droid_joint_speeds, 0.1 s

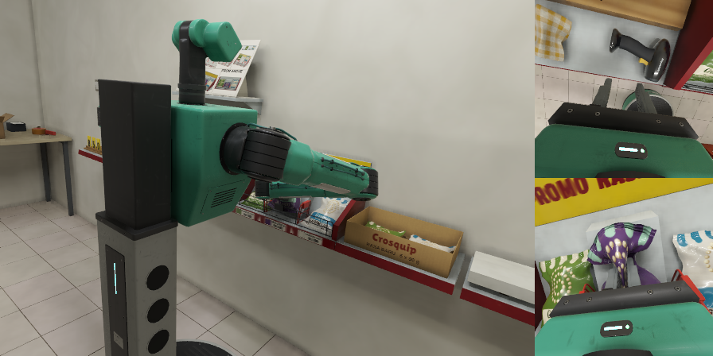R joints 74 20 -107 114 -11 -96 107, 603 -11 89, 98 0 -20, 0 -100 -2, 12. L joints 85 80 -85 123 79 -79 44, 501 406 129, 26 0 -97, 1 -100 0, 44. Torso joints 604. Base. Camera -554 -712 496, 78 57 -26, 60 -79 8

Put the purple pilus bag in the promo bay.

[-0.14, 0.02, 0.09, -0.03, -0.19, -0.02, 0.29, 0.95, 0.00, 0.00, 0.00, 0.00, 0.00, 0.00, -0.01, 0.60, 0.000, 0.000, 0.000, 0.00]
